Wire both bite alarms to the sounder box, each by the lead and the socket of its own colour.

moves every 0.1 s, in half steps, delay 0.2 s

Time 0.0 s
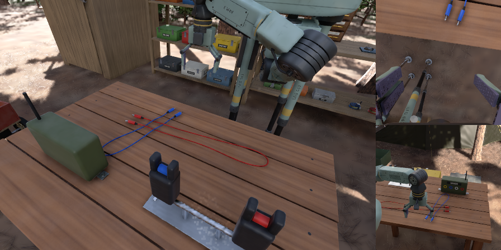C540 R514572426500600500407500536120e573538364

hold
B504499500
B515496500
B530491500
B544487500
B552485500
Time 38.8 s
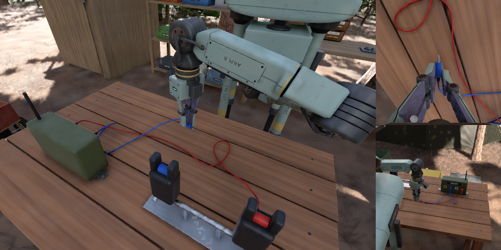C540 R503589361502600498414501449011e580549321

R504492425499580501500e543498507
R504492419499582501500e537500507
R499494412500576500500e526508502
R496494407499570499500e520496505
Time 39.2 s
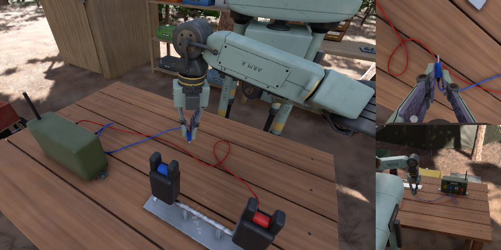C540 R504588347500600497400500497011e587549323

R491496407497556500500e507500501
R485496413499542501500e493508496
R483498430499524501500e486514492
R484500452497512500500
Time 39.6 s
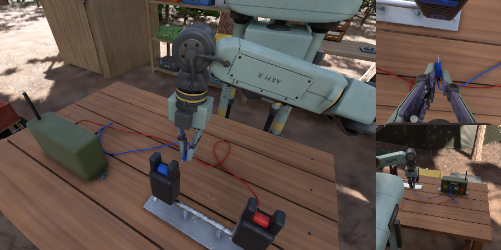C540 R503586328499600498409500541011e591549323

R489500476
hold
R500500500
hold
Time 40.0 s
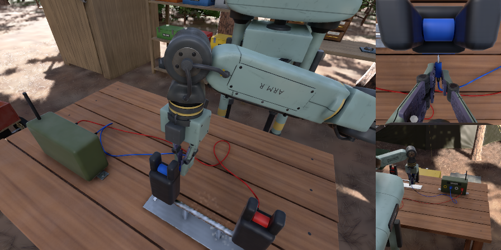C540 R500586319499600497413500549011e588551322

hold
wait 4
R499500499
R496500496
R494500492
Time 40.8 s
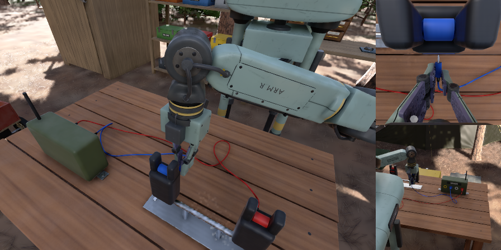C540 R500586319499600497413500549011e588551322

R494500489
R494500489
R494500492
R494500492
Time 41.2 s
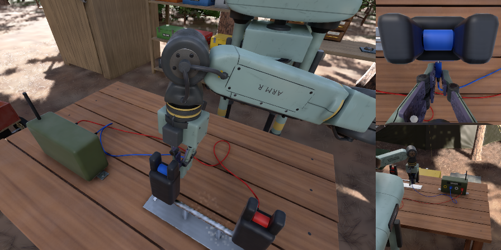C540 R499586317499600497413500549011e587551322

R494500489
R492500488
R491502486
R492502488
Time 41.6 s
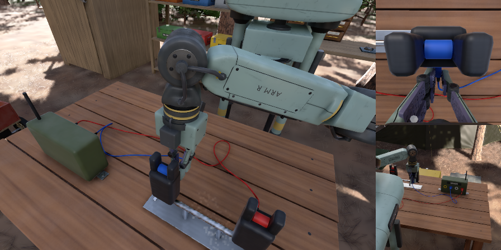C540 R498586315499600497413500549011e586551321

R492502488
R490502485
R488504483
R488504483
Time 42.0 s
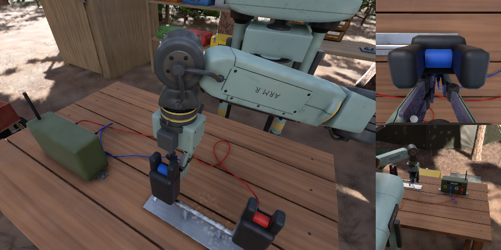C540 R498586314499600498413500549011e584551321

hold
hold
R496504496
R500504503
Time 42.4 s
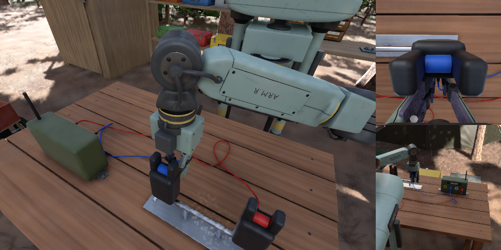C540 R497586313500600498413501549011e583551321

R502502504
hold
hold
R500502503501500501519
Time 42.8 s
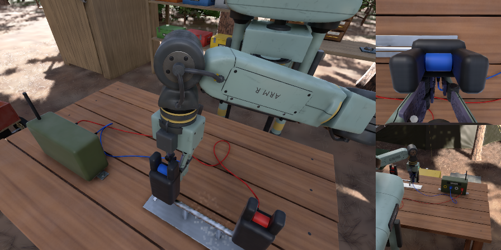C540 R497586313498600497413500549011e585551321

hold
R500502503501500499500
hold
hold
hold
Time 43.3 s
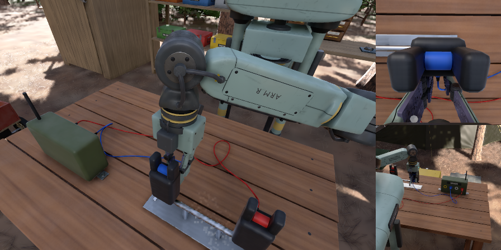C540 R497586314499600497413500549027e585551321

R501490501
R503470506
R509450517500500500504
R515434528
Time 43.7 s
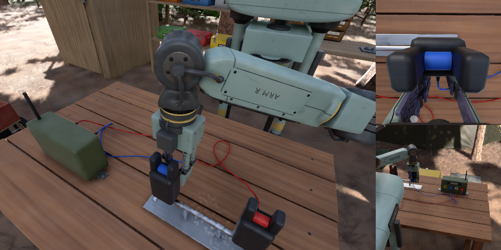C540 R497585314499600497413500549030e585550322

R524430542500500500513
R535434560
R541444571500500500518
R541452571
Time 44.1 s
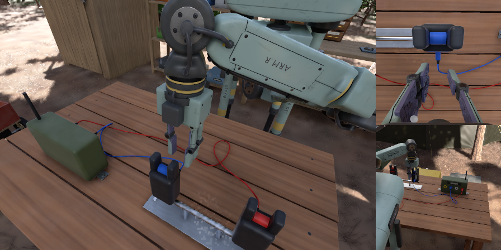C540 R500573319498600497413500549037e586545324

R533460561501500499509
R527470547
R517480532
R508492512
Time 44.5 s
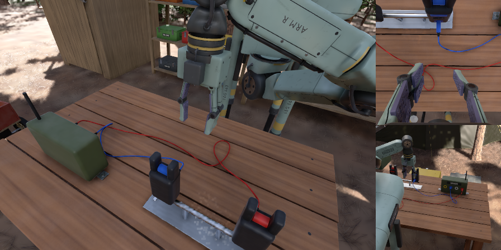C540 R509563333498600497413500548058e592539328

hold
hold
hold
hold
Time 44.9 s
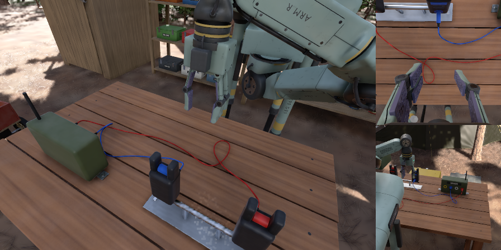C540 R511560338499600497413500548060e593537329

hold
hold
hold
hold
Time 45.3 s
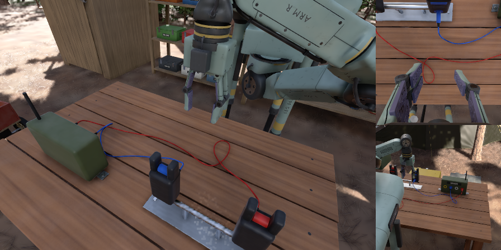C540 R511560338499600497413500549060e593537329

hold
hold
hold
hold
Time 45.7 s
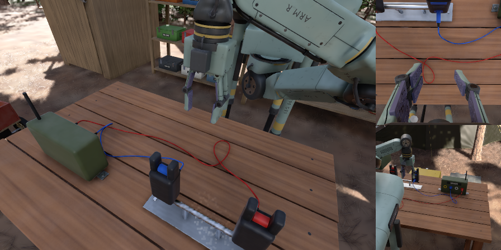C540 R511560338499600497413500549060e593537329

done
